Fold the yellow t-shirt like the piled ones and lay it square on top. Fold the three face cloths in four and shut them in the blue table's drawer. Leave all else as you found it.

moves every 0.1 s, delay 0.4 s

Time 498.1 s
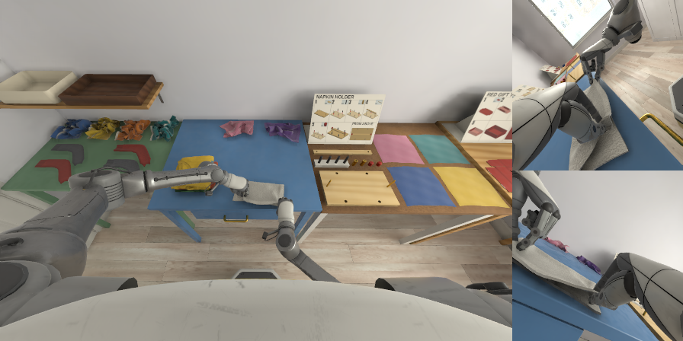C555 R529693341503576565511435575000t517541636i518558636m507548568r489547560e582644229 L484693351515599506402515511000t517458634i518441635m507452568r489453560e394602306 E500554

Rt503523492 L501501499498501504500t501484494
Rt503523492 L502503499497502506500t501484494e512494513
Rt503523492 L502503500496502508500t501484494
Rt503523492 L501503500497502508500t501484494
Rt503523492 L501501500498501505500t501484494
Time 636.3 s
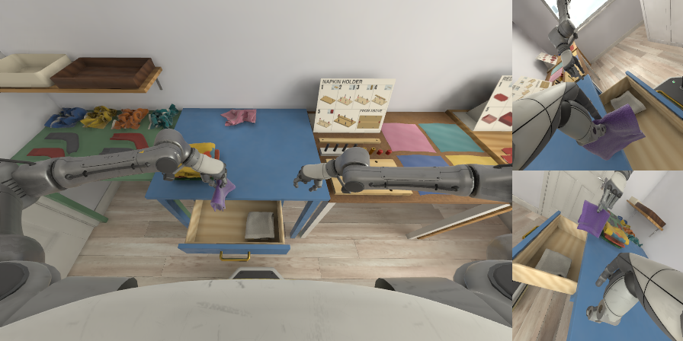C555 R550658341496600501405496532027t514521634i517580635m507547580r489543571e640569288 L462642334500600500400500501000t517459633i517437634m507452568r489454560e364576291 E500554

L475499489t501486495
L475499489t501486495
L475499489t501486495
L475500490t501486495
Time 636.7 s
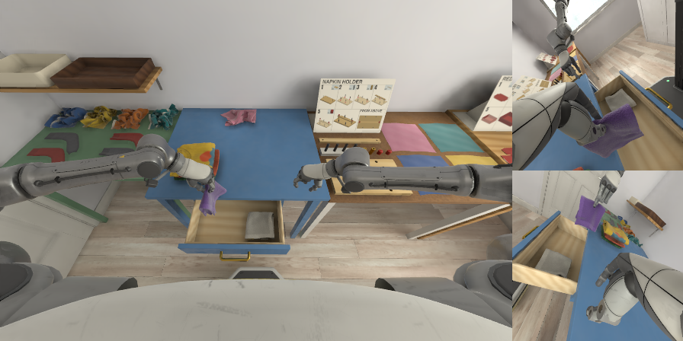C555 R550658341496600501405496532027t514521634i517580635m507547580r489543571e640569288 L452642329500600500400500501000t517459633i517437634m507452568r489454560e357571283 E500554

L474500491t501486495
L474499493t501486495
L473500494t501486495
L473502495t501486495
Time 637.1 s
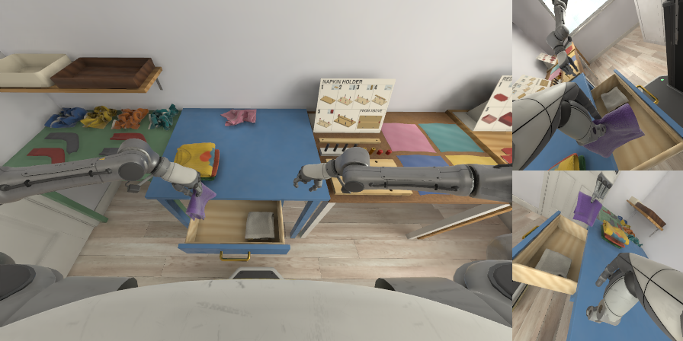C555 R550658341496600501405496532027t514521634i517580635m507547580r489543571e640569288 L441642325500600500400500501000t517459633i517437634m507452568r489454560e352564275 E500554

L473504495t501486495
L474504496t501486495
L474506496t501486495
L475508496t501486495
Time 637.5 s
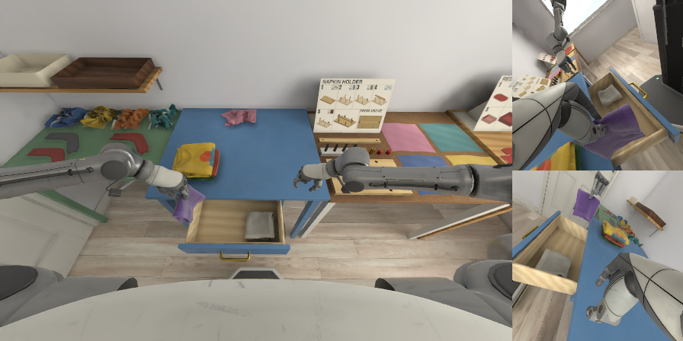C555 R550658341496600501405496532027t514521634i517580635m507547580r489543571e640569288 L430643322500600500400500501000t517459633i517437634m507452568r489454560e349557268 E500554

L476511496t501486495
L479514496t501486495
L488519498t501486495e501508503
L496524499t501486495
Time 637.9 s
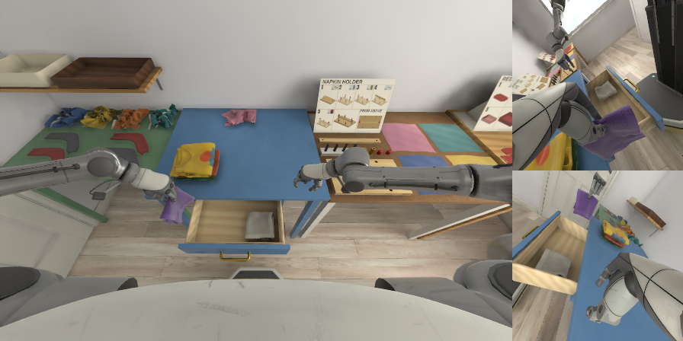C555 R550658341496600501405496532027t514521634i517580635m507547580r489543571e640569288 L418645320500600500400500501000t517459633i517437634m507452568r489454560e347552262 E500554

L501526499t501486495
L502526498500500501500t501486495
L506524499500500502500t501486495
L510523499500500504500t501486495
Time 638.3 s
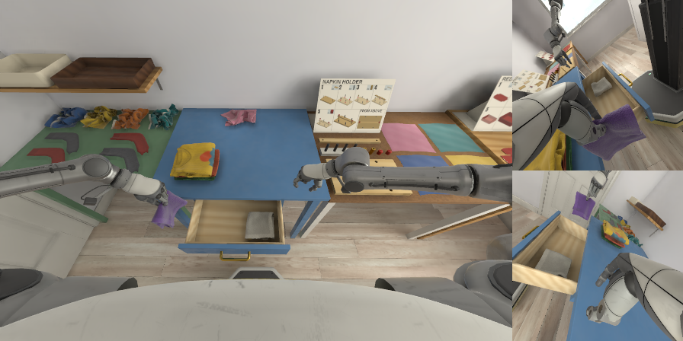C555 R550658341496600501405496532027t514521634i517580635m507547580r489543571e640569288 L410651319500600500400500501000t517459633i517437634m507452568r489454560e347553261 E500554

L516519499501500505500t501486495
L522514499501500506500t501486495
L526511499501500505500t501486495
L527510499501500505500t501486495
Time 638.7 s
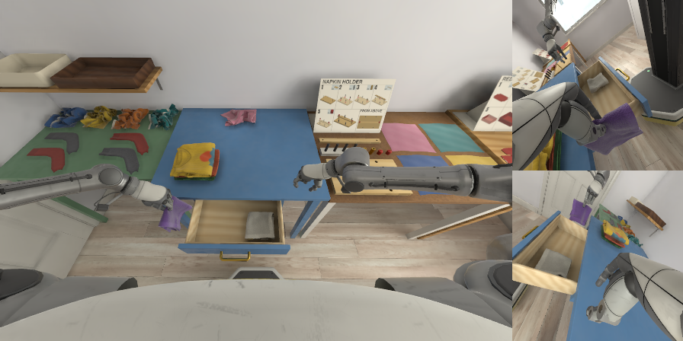C555 R550658341496600501405496532027t514521634i517580635m507547580r489543571e640569288 L411663319499600499400499501000t517459633i517437634m507452568r489454560e348561263 E500554

L526510499500500505500t501486495
L526511499500500505500t501486495
L525512499501500505500t501486495
L525513498501500506500t501486495
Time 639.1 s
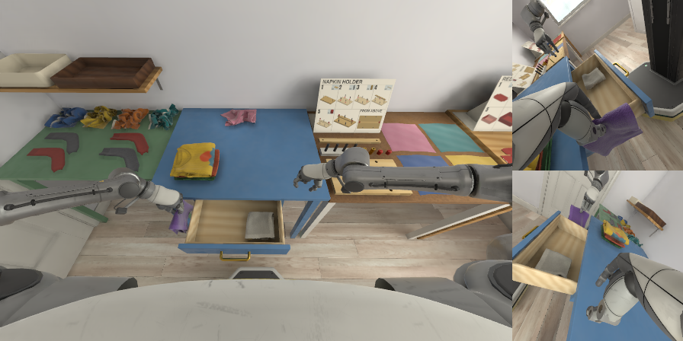C555 R550658341496600501405496532027t514521634i517580635m507547580r489543571e640569288 L419670319492600500400492501000t517459633i517438634m507452568r489454560e350570267 E500554

L524514499501500506500t501486495
L524514499501500506500t501486495
L524514499500500506500t501486495
L523514499500500506500t501486495
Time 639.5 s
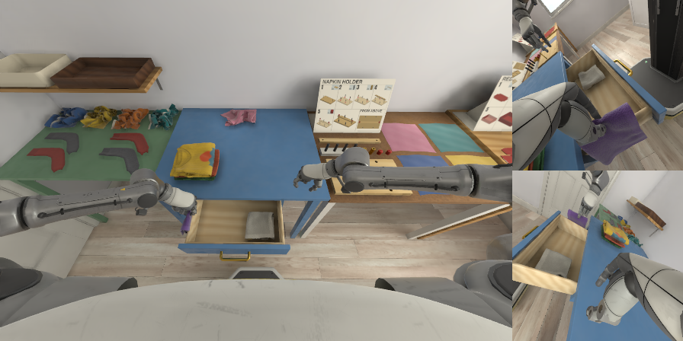C555 R550658341496600501405496532027t514521634i517580635m507547580r489543571e640569288 L429675319484599500401484501000t517459633i517438634m507452568r489454560e355580271 E500554

L514508499t501486495
L505502499501500501500t501486495
Lt501486495
Lt501486495
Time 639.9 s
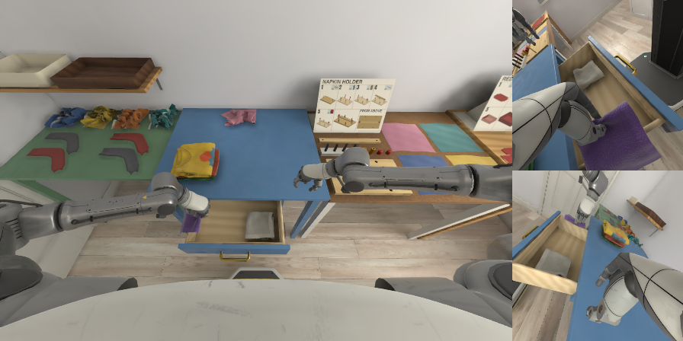C555 R550658341496600501405496532027t514521634i517580635m507547580r489543571e640569288 L439681319475597500403475501000t517459633i517438634m507452568r489454560e362591276 E500554

Lt501486495
Lt501486495
Lt501486495
Lt501486495
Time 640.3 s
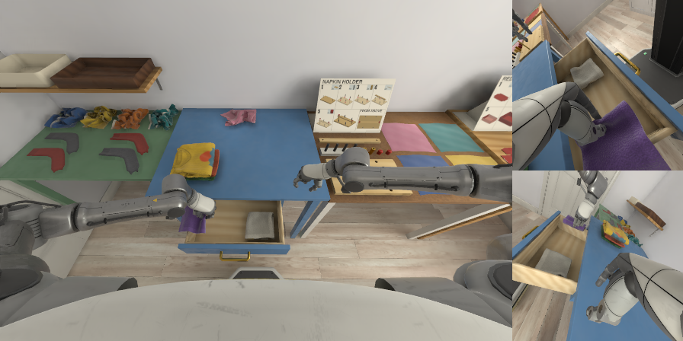C555 R550658341496600501405496532027t514521634i517580635m507547580r489543571e640569288 L443684319472596500404472500000t517460633i517438634m507452568r489454560e365596277 E500554

Lt501486495
Lt501486495
Lt501486495
L500500499t501486495
L504504499500500501500t501486495
L508509499500500503500t501486495
L511511499500500504500t501486495
L512511499500500503500t501486495
L511511499500500503500t501486495
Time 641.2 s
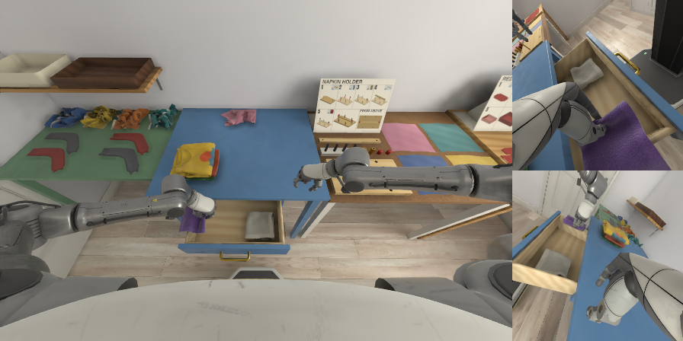C555 R550658341496600501405496532027t514521634i517580635m507547580r489543571e640569288 L443684319472596500404472500000t517460633i517438634m507452568r489454560e365596277 E500554

L511512499500500504500t501486495
L512512499500500504500t501486495
L512511499501500504500t501486495
L511511499501500504500t501486495
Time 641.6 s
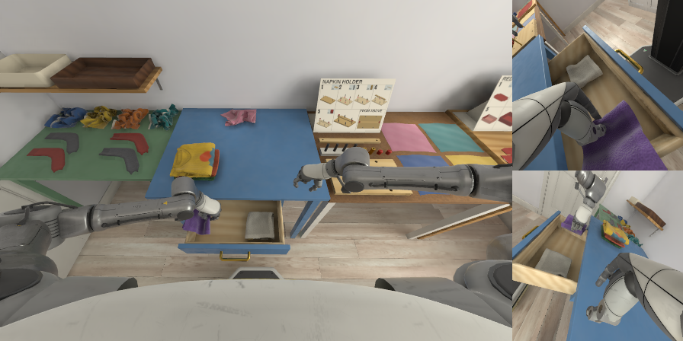C555 R550658341496600501405496532027t514521634i517580635m507547580r489543571e639569288 L447689319468595500405468501000t517460633i517438634m507452568r489454560e369601279 E500554

L512512499500501504500t501486495
L512512499500501505500t501486495
L512511499500500505500t501486495
L511511499501500504500t501486495
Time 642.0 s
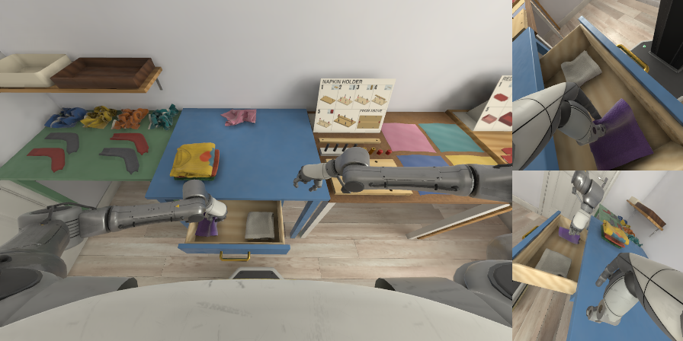C555 R550658341496600501405496532027t514521634i517580635m507547580r489543571e639569288 L452694319462593500407462500000t517460633i517438634m507452568r489454560e375607282 E500554

L511512499501500504500t501486495
L512512499500500504500t501486495
L512511499500500505500t501486495
L513509499500500505500t501486495
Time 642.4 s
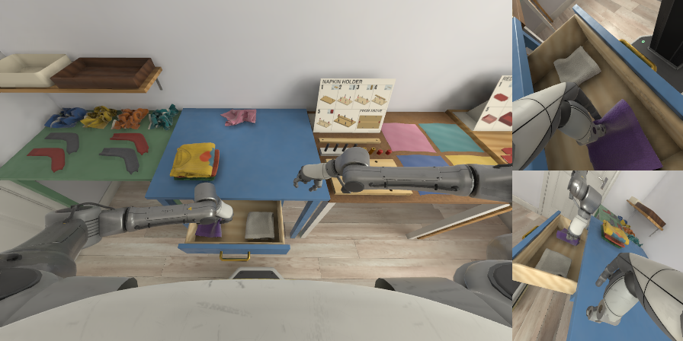C555 R550658341496600501405496532027t514521634i517580635m507547580r489543571e639569288 L457699319456590500410456501000t517460633i517438634m507452568r489454560e382612284 E500554

L514508499501500505500t501486495
L510505499t501486495
Lt501486495
Lt501486495
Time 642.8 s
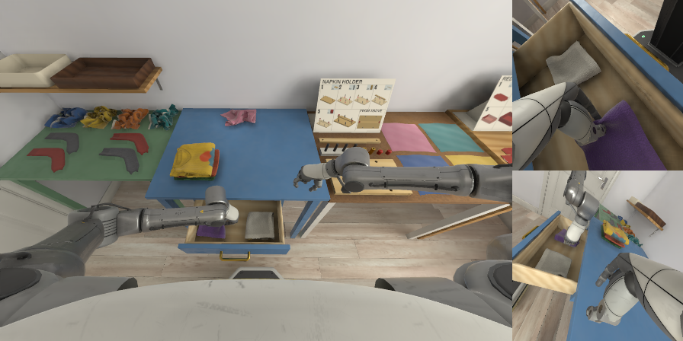C555 R550658341496600501405496532027t514521634i517580635m507547580r489543571e639569288 L461704319450587500413450501000t517460633i517438634m507452568r489454560e390617286 E500554

L499499499500500500500t501486495
Lt501486495
Lt501486495
Lt501486495
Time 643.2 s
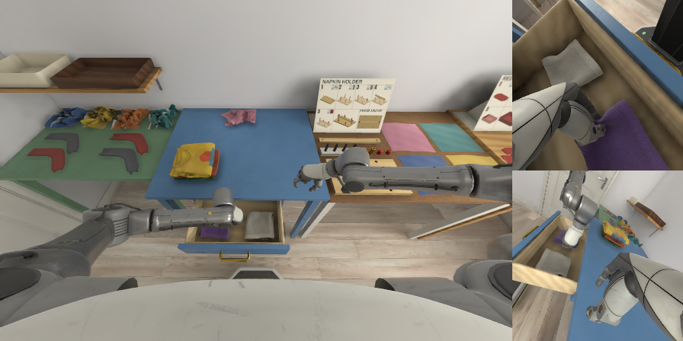C555 R550658341496600501405496532027t514521634i517580635m507547580r489543571e639569288 L464706319447585500415447500000t517460633i517438634m507452568r489454560e395620288 E500554

Lt501486495
L500500500t501486495
Lt501486495
Lt501489496i502510497m500500501r500500502
L501499499t500497499i501503499m500501505r500501506
Lt499504501i499496501m499501510r500502509
L501499499t499505501i499496501r500500507
Lt499508501i499493501r500501505
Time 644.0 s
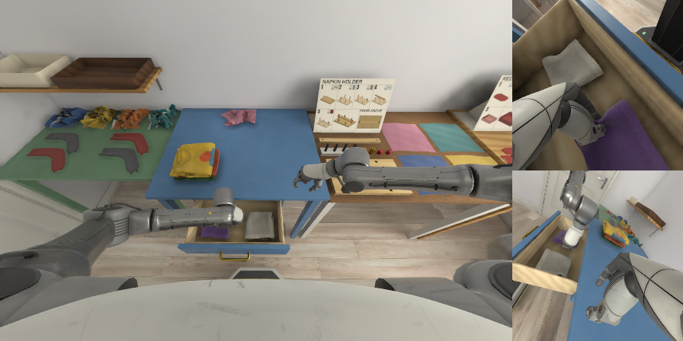C555 R550658341496600501405496532027t514521634i517580635m507547580r489543571e639569288 L465706319447585500415447501000t517460633i517438634m507452568r489454560e396620288 E500554

L501499500t499505500i499497500m500500502r500501503
L501498500t499505500i499496500m500500502
Lt500500499i499500500m500500502
L501499499t500503500i500497500e501497505
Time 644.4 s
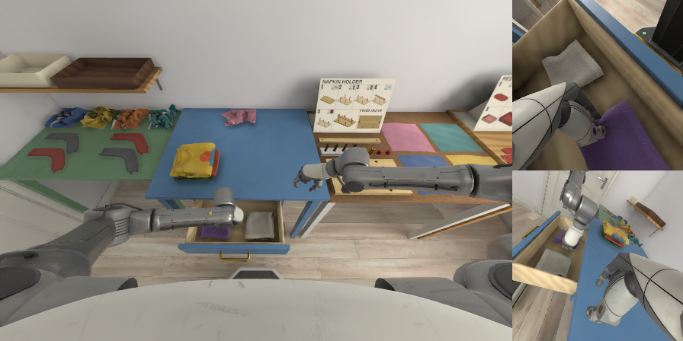C555 R550658341496600501405496532027t514521634i517580635m507547580r489543571e639569288 L465706319447585500415447501005t516464634i517434635m507453577r489455569e396620288 E500554

L501499499t500501500i500499500e502498505
L502498499t499504500i500495500
L503498499t500501500i500498500
L504496499t500504500i500496500
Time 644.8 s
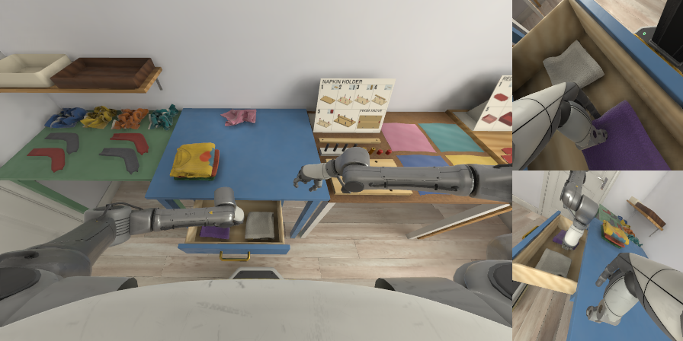C555 R550658341496600501405496532027t514521634i517580635m507547580r489543571e639569288 L466706319447585500415447501011t515469634i516431635m507453580r489456571e396620288 E500554

L505493500t500501500i500499500
L506491500t499504500i499496500
L505491499t500501500i500499500
L505492499t500503500i500496500
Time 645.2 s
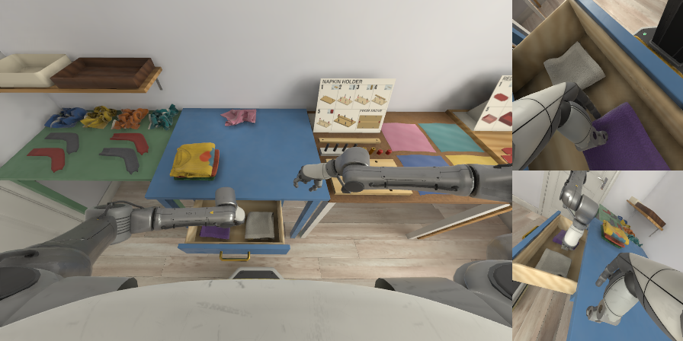C555 R550658341496600501405496532027t514521634i517580635m507547580r489543571e639569288 L467705319447585500415447501015t515471634i517427635m507453580r489456571e397619289 E500554

L505492499
L503494499
hold
hold
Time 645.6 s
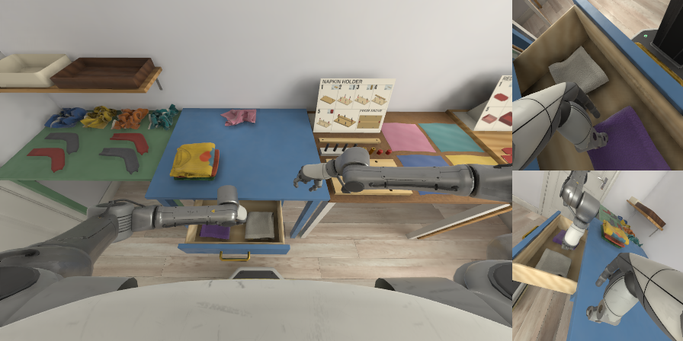C555 R550658341496600501405496532027t514521634i517580635m507547580r489543571e639569288 L469702319447585500415447501020t514474634i516425635m507453580r489456571e398619291 E500554

L501482499500499497500t500501500
L503464500501498494500
L502455501502497492500
L501456501502497491500t500501500
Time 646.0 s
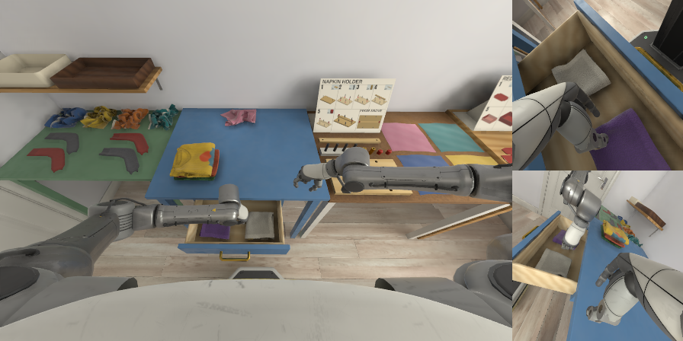C555 R550658341496600501405496532027t514521634i517580635m507547580r489543571e639569288 L471700319447585500415447501022t514476634i517422635m507453580r489456571e398619291 E500554

L500456502501497491500
L499457503501496491500
L498460505502493491500
L497465507502491492500
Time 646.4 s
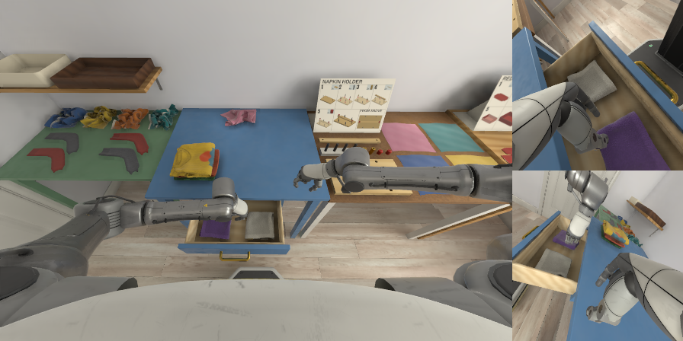C555 R550658341496600501405496532027t514521634i517580635m507547580r489543571e639569288 L472686319455589501411455497023t514476634i517422635m507453580r489456571e393615291 E500554

L496469513502488492500
L495473519503486492500
L495475525503486492500
L493476530503486492500
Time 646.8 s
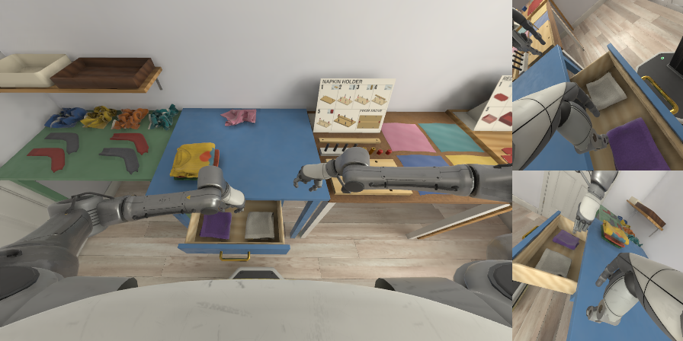C555 R550658341496600501405496532027t514521634i517580635m507547580r489543571e639569288 L472669321467594500406467489024t514477634i517422635m507453580r489456571e384609290 E500554

L492477533503487493500
L492478535503487493500
L492479536504487493500
L492482534504489494500
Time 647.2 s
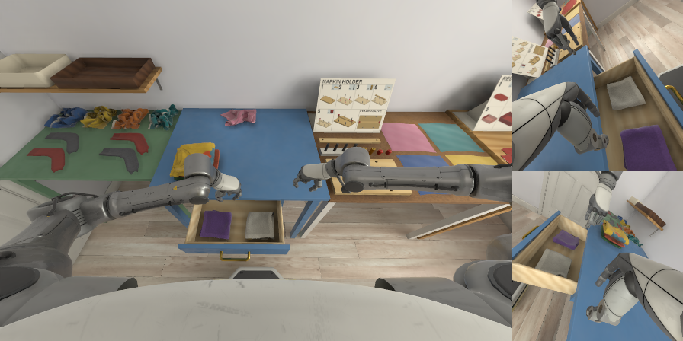C555 R550658341496600501405496532027t514521634i517580635m507547580r489543571e640569288 L471658330478598498407479470024t514477634i517422635m507453580r489456571e379606288 E500554

L494489521502493496500
L498496507
hold
hold
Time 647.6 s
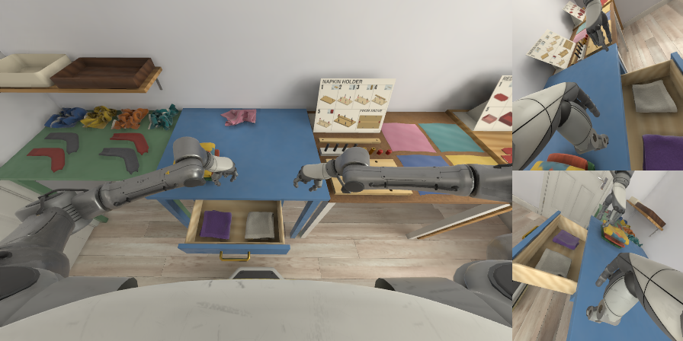C555 R550658341496600501405496532027t514521634i517580635m507547580r489543571e639569288 L468649345489599499413490451024t514477634i517422635m507453580r489456571e377603289 E500554

hold
hold
R497495511500507500500t500502500 L497496511501495499500
R495491524500514500500t500506500i500495500m500500499r500500499 L495492523501489497500
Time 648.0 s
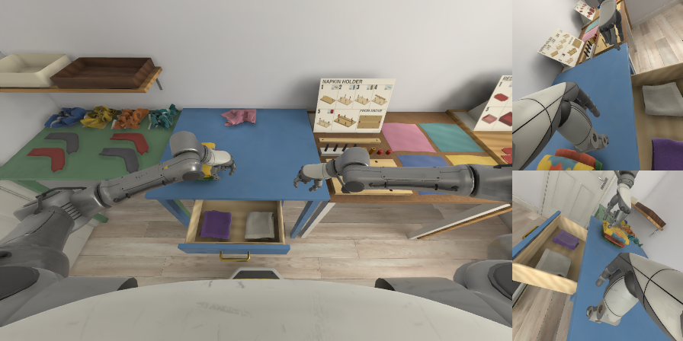C555 R550658341496600501405496532027t514521634i517580635m507547580r489543571e640569287 L467647349491600500415492448024t514477634i517422635m507453580r489456571e377602289 E500554

R494489530500518500500t500501500i500501500m500500501r500500501 L494492529501487496500
R493490532501518499500t500505500i500495500m500500499r500500499 L494493529501487496500
R491492533501518499500t500498500i500501500m500500501r500500501 L494494528501487497500
R490494533501518500500 L494495527501487497500
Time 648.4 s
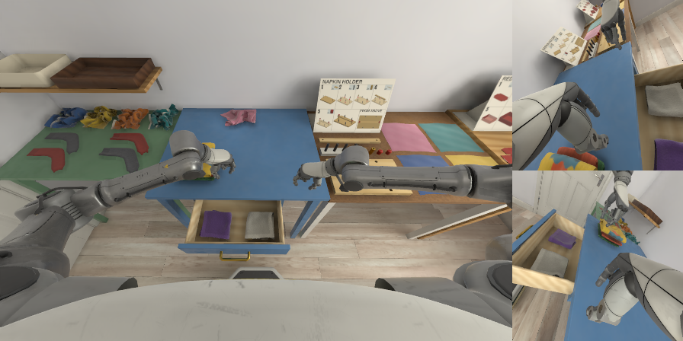C555 R550656344496600501408496538026t514522634i517580635m507547580r489543571e639570288 L467647353492600500418494444024t514477634i517422635m507453580r489456571e377602289 E500554

R490496533501517500500 L494497525502488498500
R490498533501517500500e479520515 L494498524502489498500
R489499534501518500500 L495500523502489499500
R488499534501518500500 L495500522502490499500
